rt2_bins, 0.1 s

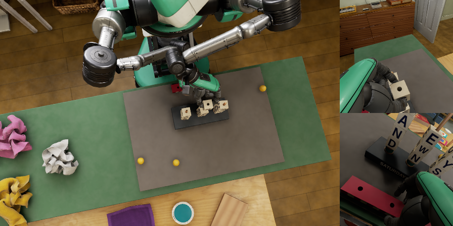R 351 39 830, 0 17 -99, 100 2 0, 27, tips 15 17 124, 15 75 126, 7 43 74, -10 40 66, -22 39 60. L 482 43 1038, 52 -3 -85, -4 -100 0, 16, tips 16 -25 124, 16 -66 125, 7 -45 63, -10 -43 55, -22 -42 50. Base. Camera 602 -119 1865, -13 3 -99, 19 98 0

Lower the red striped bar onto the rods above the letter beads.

0 128 128 127 128 128 128 200 128 129 128 128 127 128 128 128 128 128 128 128 128 128 128 128 128 126 128 128 128 253 128 128 128 128 128 128 128 128 128 128 128 128 128 128 128 128 128 128
